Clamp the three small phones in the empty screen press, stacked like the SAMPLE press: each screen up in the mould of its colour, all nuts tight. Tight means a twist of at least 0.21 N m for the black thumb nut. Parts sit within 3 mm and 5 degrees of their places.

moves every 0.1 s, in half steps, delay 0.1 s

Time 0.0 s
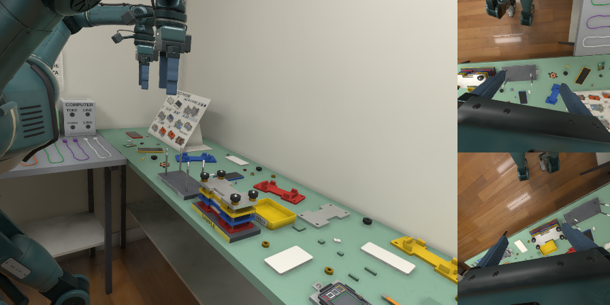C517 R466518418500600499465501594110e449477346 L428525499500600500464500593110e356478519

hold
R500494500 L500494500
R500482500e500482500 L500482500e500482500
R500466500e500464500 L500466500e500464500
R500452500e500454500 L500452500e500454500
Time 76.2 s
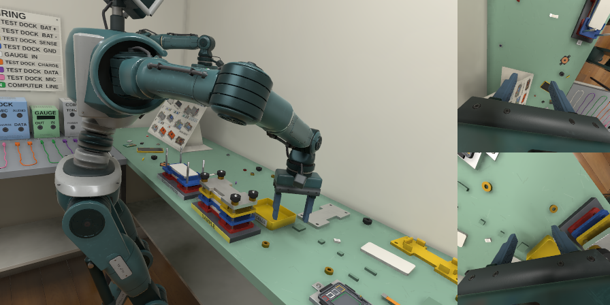C517 R550593423499600500400499498070e507510368 L471536577500600500424500435065e398487596

B501474522
B501471524
B501468527
B501467528
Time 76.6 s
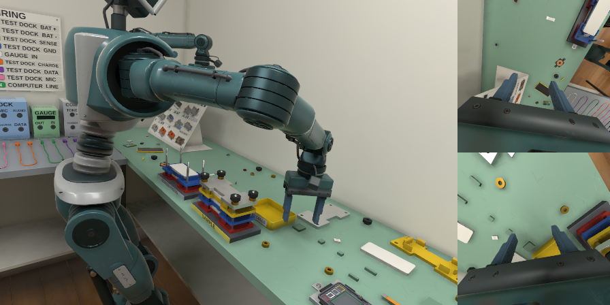C517 R557593422499600500400500491070e518510365 L468536571500600500428500430065e395487585

B501465530
B501463532
B501461533
B501461533
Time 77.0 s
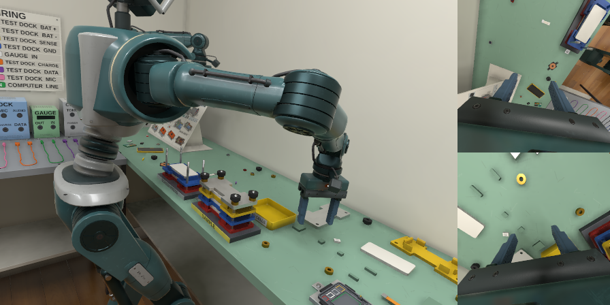C517 R567593422499600500402499483070e533510361 L465536562501600500435500424065e391487570

B501460534
B501460534
B501460534
B502462533
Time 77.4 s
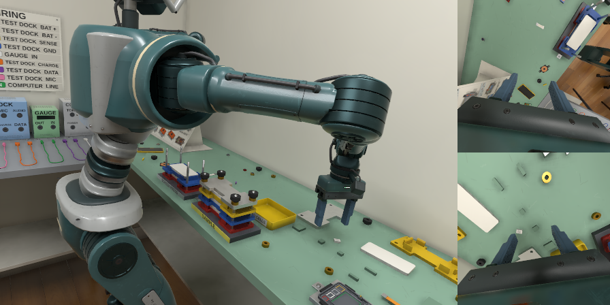C517 R579593422499600500404499473070e551510359 L463536552501600500443500418065e388487552

B502461533
B501463531
B501464530
B501467529
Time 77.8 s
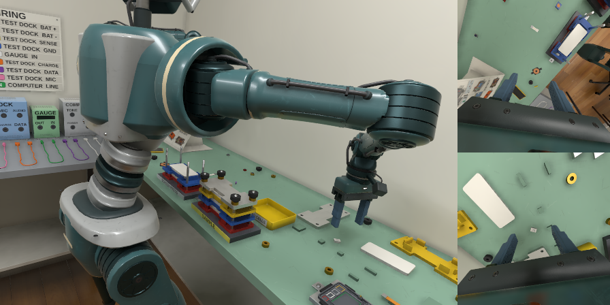C517 R590594424499600500407499464070e568510358 L462536542500600500451500413065e388487535

B501469527
B500472524
B500475521
B500478519
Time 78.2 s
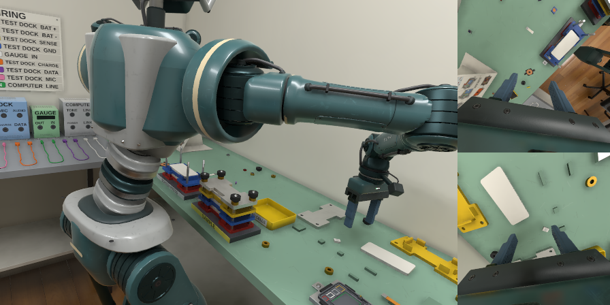C517 R598594427499600500410499456070e582510359 L462536534500600500458500409065e388487521

B501480517
B501484514
B500488510
B500492507
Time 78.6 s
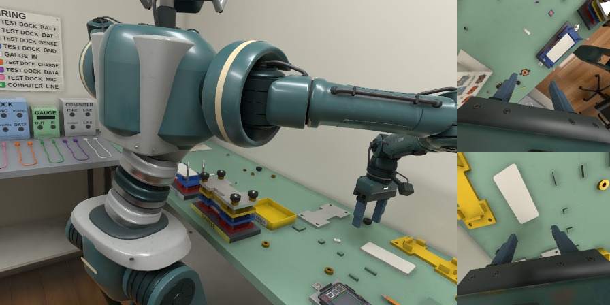C517 R604594428499600500412499452070e591510360 L462536529500600500463500407065e389487512

B500495504
hold
hold
hold
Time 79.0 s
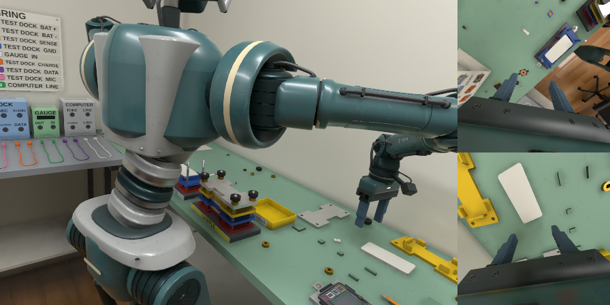C517 R605594429499600500413499451070e593510360 L462536527500600500464500407065e390487509

R518502496500500500497
R541506490
R564508483
R580510480
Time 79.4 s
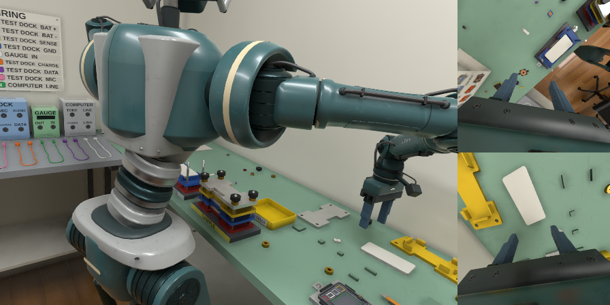C517 R609594428499600500413499451067e593511360 L462536527500600500464500407065e390487509

R594512477
R597512476499500498500
R601512475
R599512475
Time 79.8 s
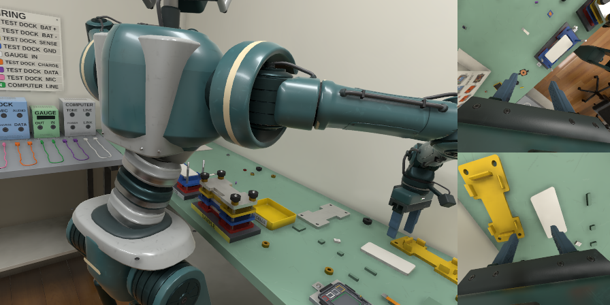C517 R628596423499600500413499451067e594512363 L462536527500600500464500407065e390487509

R592512478501500497500
R578512480
R552516487
R525520494499500498500
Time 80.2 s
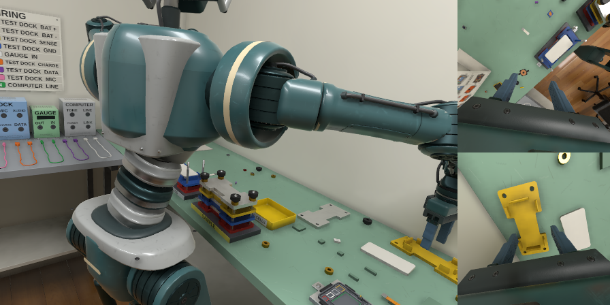C517 R648600417499600500413499451067e594518373 L462536527500600500464500407065e390487509

R508514499
hold
hold
hold
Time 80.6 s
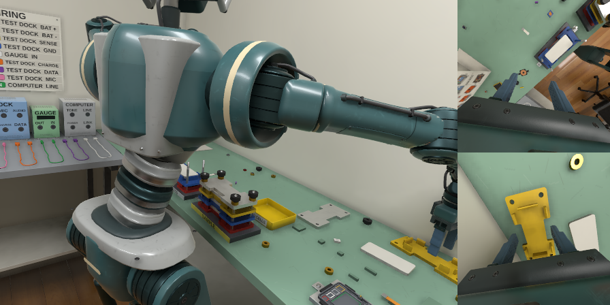C517 R650602417500600500413500451067e594519375 L462536527500600500464500407065e390487509

hold
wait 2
R500512500
R502524499
R500532500
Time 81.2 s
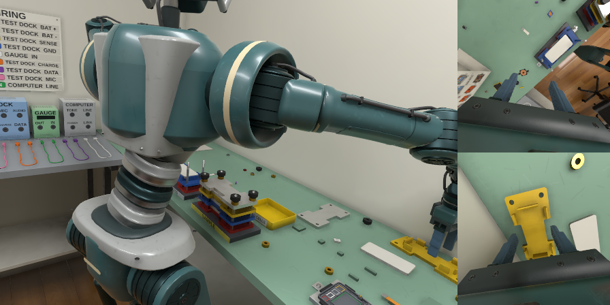C517 R650603417500600500413500451067e594519375 L462536527500600500464500407065e390487509

R500532500
R500528500
R499524498
R500512500
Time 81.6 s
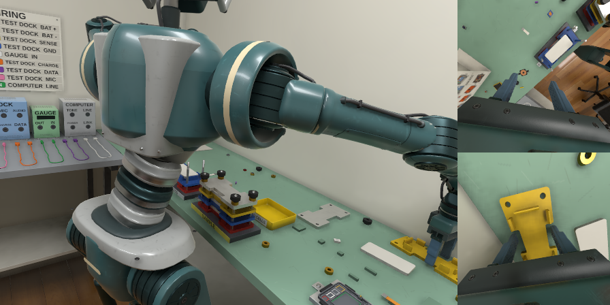C517 R650610417500600500413500451067e594523378 L462536527500600500464500407065e390487509

R500504500
hold
R500500500499500498460
R500500500499500498460
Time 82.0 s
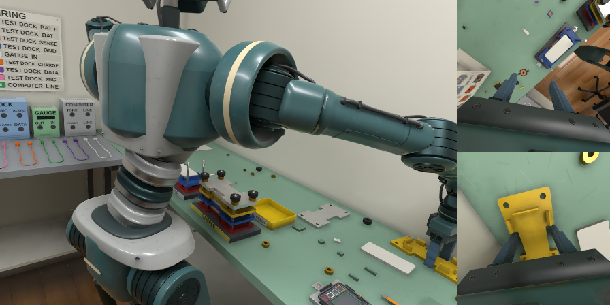C517 R650611417500600500413500451067e594524378 L462536527500600500464500407065e390487509

R500500500500500500460
R500500500500500500460
R500500500500500500490
R500500500500500500490
R500500500500500500490
hold
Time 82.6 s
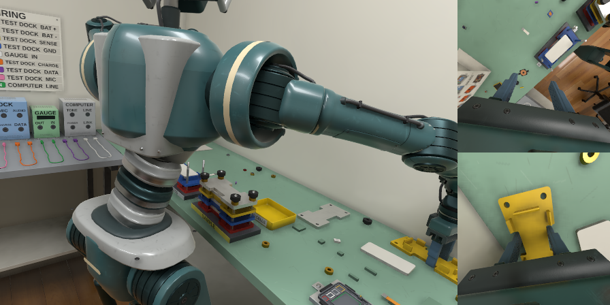C517 R650611417501600500413501451052e594524378 L462536527500600500464500407065e390487509

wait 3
R498480501
R492458503500494500500
R473444509500474500500e505454465
R451446517501450502500
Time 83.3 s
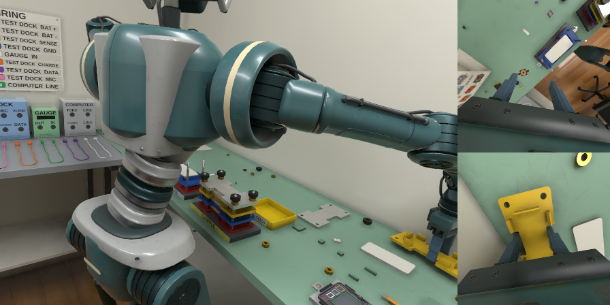C517 R649605417501600500415501448052e594521375 L462536527500600500464500407065e390487509

R434452522498436501500
R425462523498428501500
R424466524500426500500
R424466525501426502500
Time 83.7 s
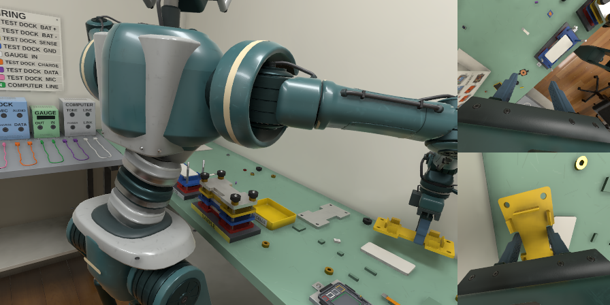C517 R633595423501600500455500411052e594512364 L462536527500600500464500407065e390487509

R424468525501426502500
R424470525498426501500
R424474525500426500500
R424478525500426500500e499488498 Le500502500
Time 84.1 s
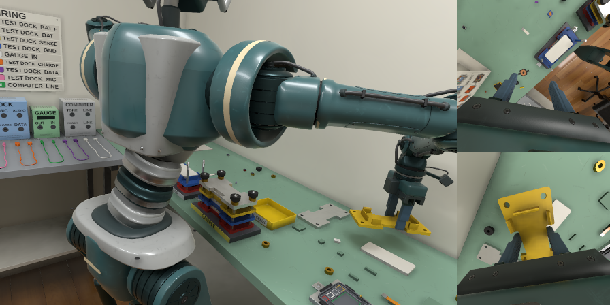C517 R619589428501600500502500400052e593511361 L462536527500600500464500407065e390487509

R424482524500426500500e501490502
R424484525498426501500e501492510
R424490524499426503500e502494512
R424494525501426502500e503492520
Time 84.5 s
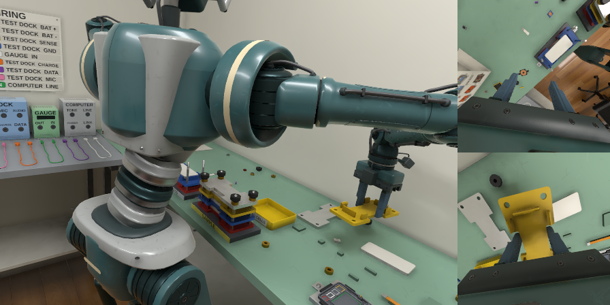C517 R601586434500600500559500419052e594509362 L462536527500600500464500407065e390487509

R424498525500426500500e504498524
R426500525500426500500e503496528
R424506524500426500500
R424506524500426500500
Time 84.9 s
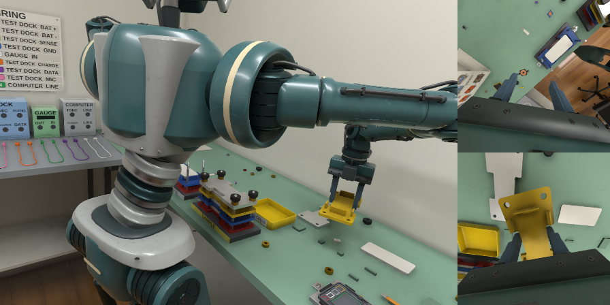C517 R587586438500600500590500456052e594508366 L462536527500600500464500407065e390487509

R425508523500428500500
R426508525500428500500
R430508524500432500500
R436508522498438501500
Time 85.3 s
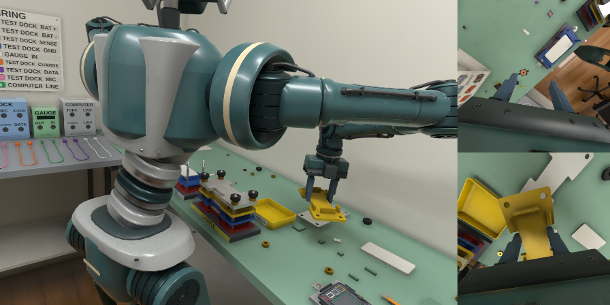C517 R571587444501600500600499509052e595508375 L462536527500600500464500407065e390488509

R453506516499454503500
R470502510501470502500
R486500503500486500500
Re499492509
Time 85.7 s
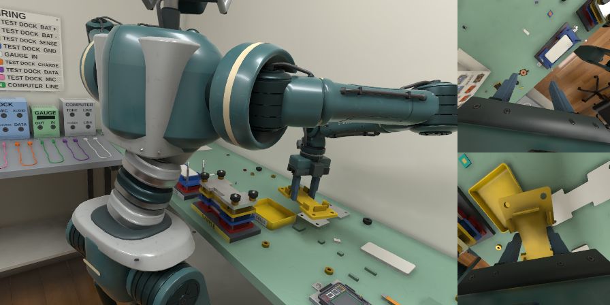C517 R563589447500600500593500538052e594509383 L462536527500600500464500407065e390488509

R500500500500500500500
hold
hold
hold
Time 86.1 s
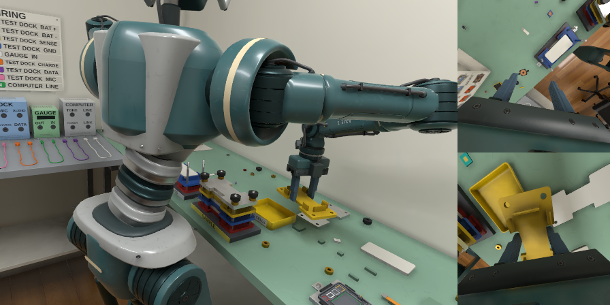C517 R562589447500600500592500539052e594508384 L462536527500600500464500407065e389487510

B501504506
B501511516
B502519528
B502526537
B502531544
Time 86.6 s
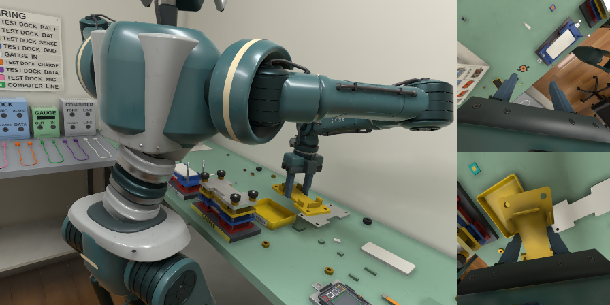C517 R558589453500600500591500542052e592508392 L454536530500600500468500405065e382487509

B502533546
B503532546
B503529543
B502525537
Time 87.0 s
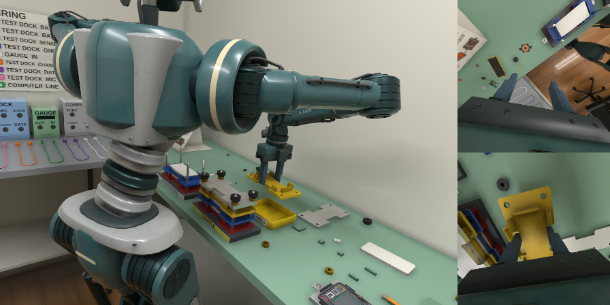C517 R539589474500600500584500554052e582508418 L426536536501600500481500402065e358487506

B501519527
B501512516
hold
hold
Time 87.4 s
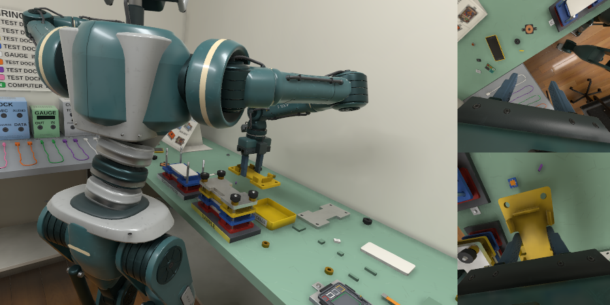C517 R526589486500600500579500561052e573508434 L408536538501600500489500401065e343487502

R502500499
hold
hold
hold
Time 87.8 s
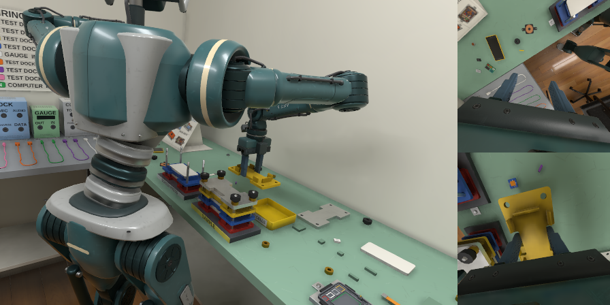C517 R526589486500600500579500561052e573508433 L409536538500600500489500401065e343487502

hold
R482492510
R460486524
R435478539
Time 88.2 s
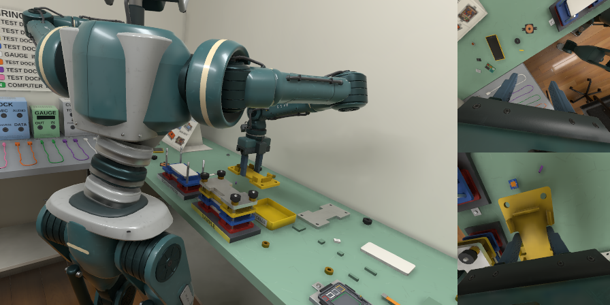C517 R524588487500600500579500561052e572507438 L409536538500600500489500401065e343487502

R418472546
R410468551
R406468555e441484581
R406468555e430482580
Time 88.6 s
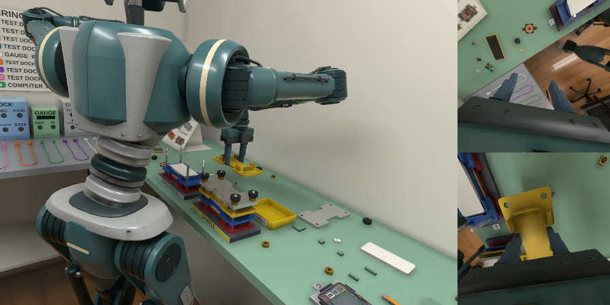C517 R509583496500600500579500561052e564506450 L409536538500600500489500401065e343487502

R408468554
R412470551
R418472546
R438478536
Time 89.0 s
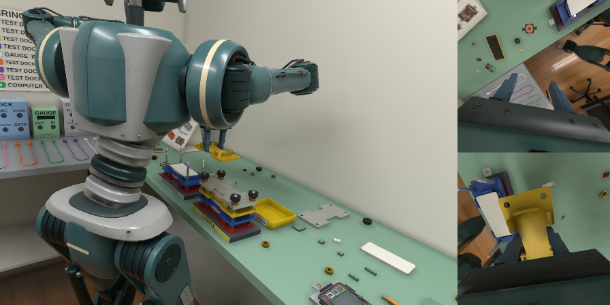C517 R490577508500600500579500561052e550504466 L409536538500600500489500401065e343487502

R461486523
R483494512
R495498504
hold
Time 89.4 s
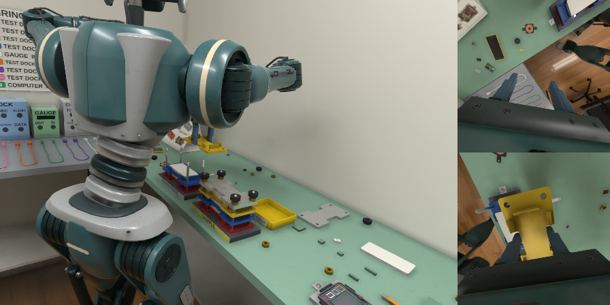C517 R481573513500600500579500561052e541503472 L409536538500600500489500401065e343487502

hold
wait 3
R488500489
R474504479
R457506466
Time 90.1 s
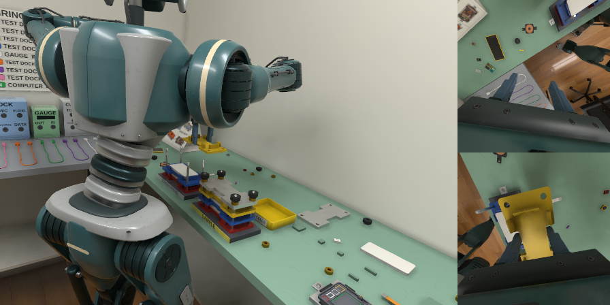C517 R480573513500600500579500561052e541503472 L409536538500600500489500401065e343487502

R447508456
R447508456
R453508461
R467512471
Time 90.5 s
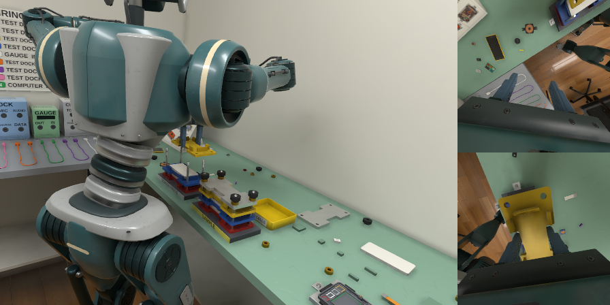C517 R470575505500600500579500561052e536503475 L409536538500600500489500401065e343487502

R482514485
hold
R497502499
hold
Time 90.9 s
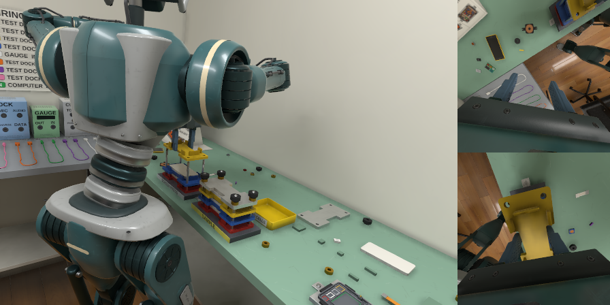C517 R465577501500600500579500561052e534505476 L409536538500600500489500401065e343487502

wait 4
R503504501
R503508501498498501500
R501514502
R500516500
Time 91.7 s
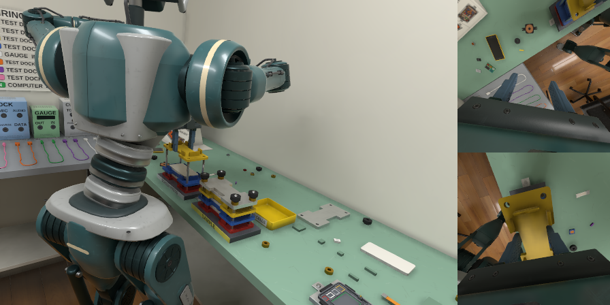C517 R465578501500600500579500561052e534505476 L409536538500600500489500401065e343487502

R499516498
R500514500
R500510500
hold
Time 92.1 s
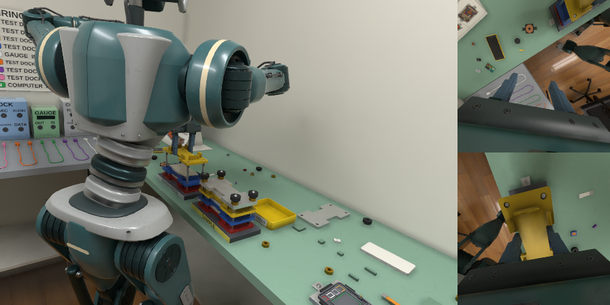C517 R465582501500600499579501562052e533507476 L409536538500600500489500401065e343487502

hold
hold
R500518500
R500538500
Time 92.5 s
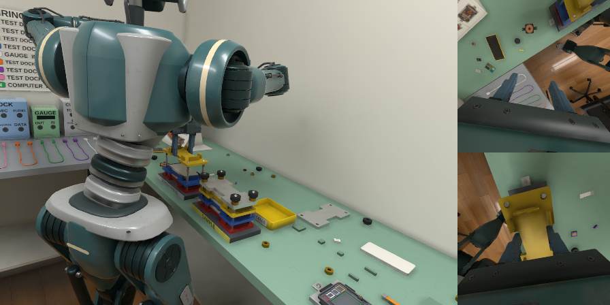C517 R465583501500600499579501562052e533508476 L409536538500600500489500401065e343487502

R500550500
R501548502
R500536500
R499522498
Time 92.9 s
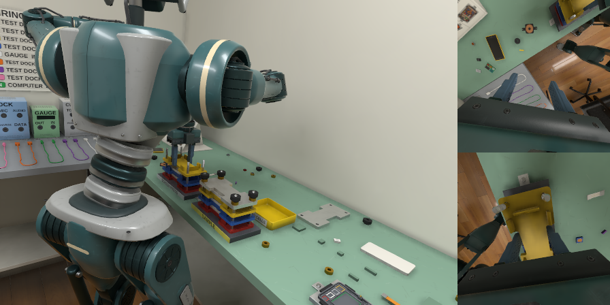C517 R465593501500600499579501562052e532513477 L409536538500600500489500401065e343487502

R500510500
hold
hold
R500502500502500499513
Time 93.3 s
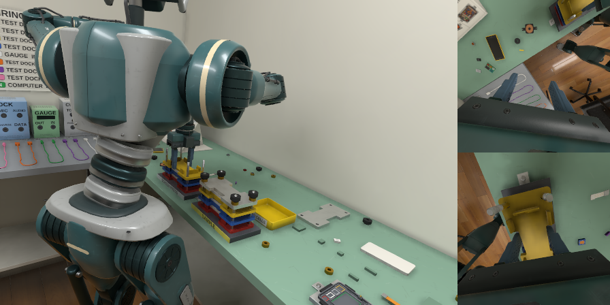C517 R465595501499600499579501562052e532515477 L409536538500600500489500401065e343487502

hold
hold
hold
hold
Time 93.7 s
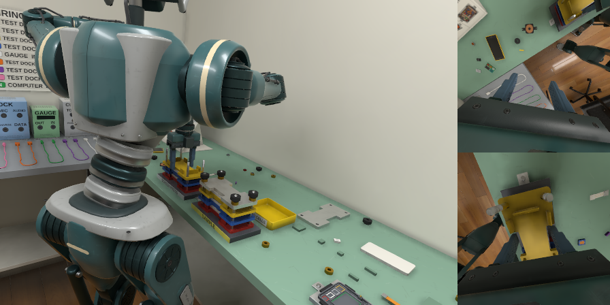C517 R465595501500600500579500562065e532515477 L409536538500600500489500401065e343487502

hold
R500478500e504482499 L500516513500520500509
R504454499e506466500 L501536527500542500500
R518430496 L499558542500566500500
R537422492 L499572555500584500500
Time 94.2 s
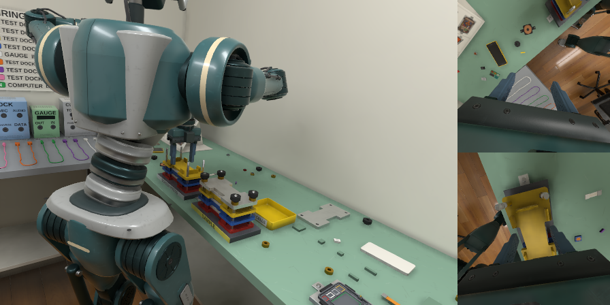C517 R465589501500600500579500562065e532511477 L409541542501600500469500405074e344487503

R565424487 L502578563500596500500
R586440480 L502582563501598502500e529520530
R594448479 L500582563503600501500e534518531
R595450476 L501582565502602499500
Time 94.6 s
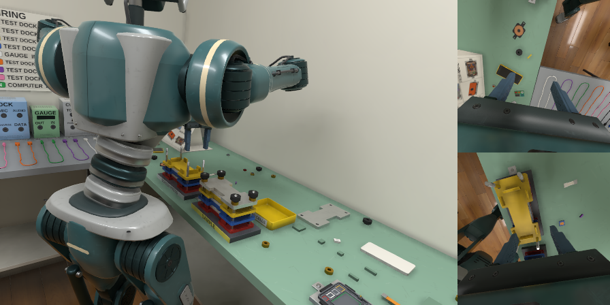C517 R480574497500600500579500562065e545502469 L409558555500600499416500446074e349493509

R595450476 L501584565500602500500
R598450478 L501586565500600500500
R598452478 L501584565502600499500e547538533
R598452478 L501584565502602499500e553542533
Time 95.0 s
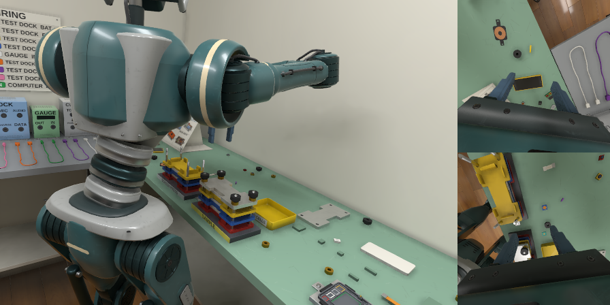C517 R500563492500600500579500562065e561497453 L409575568500600499401500516074e357499516

R596450478 L501584565503602501500e559546531
R594452479 L501582565503598501500
R596450478 L500578563500594500500
R596452478 L501570554500584500500
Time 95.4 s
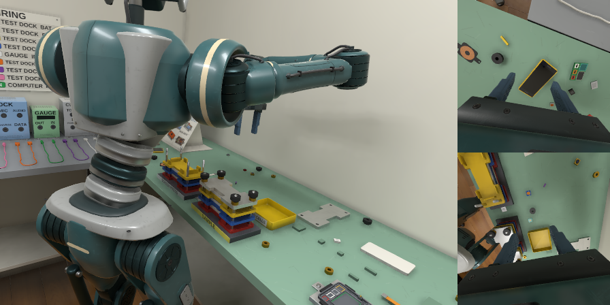C517 R521553487499600500579500562065e571494435 L409593582500600499437500578074e370510523

R596452478 L502556537502558499500
R594452477e514498430 L502540518502528499500
R590452478e511498437 L501520508503510501500
R580458482e507502451
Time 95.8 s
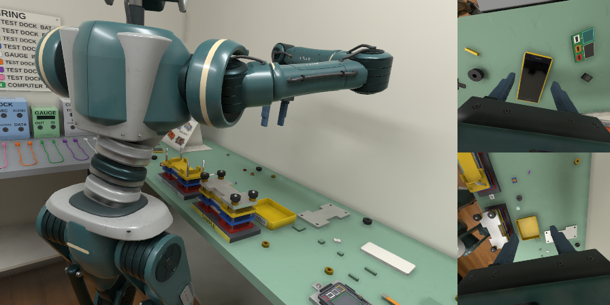C517 R541542482499600500579501562065e576495418 L409604588500600499468501595074e381521525

R561470488 L501500502
R539480491501500497500
R520490496
hold
